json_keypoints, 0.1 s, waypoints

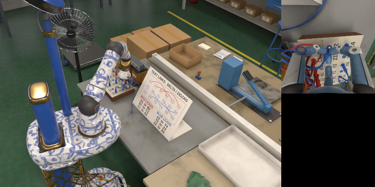R 348 413 73, -13 -7 -99, -96 26 11, 9, tips 0 -13 132, 10 6 131, -11 8 132. Base. Camera -19 -1106 1359, 24 72 -65, 95 -30 1
{"arm": {"points": [363.2, 420.9, 191.7, 361.5, 409.2, 71.5, 333.9, 416.6, 74.6], "thumb": [0.0, -12.6, 132.0], "index": [10.1, 5.6, 131.4], "middle": [-10.5, 7.6, 132.3]}, "base": [0.0, 0.0, 0.000]}

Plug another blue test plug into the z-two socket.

{"arm": {"points": [353.2, 413.7, 194.7, 354.7, 415.4, 74.3, 335.5, 420.5, 75.8], "thumb": [0.0, -9.2, 130.1], "index": [6.9, 4.1, 129.5], "middle": [-5.9, 3.9, 129.5]}, "base": [-0.1, 0.0, 0.000]}
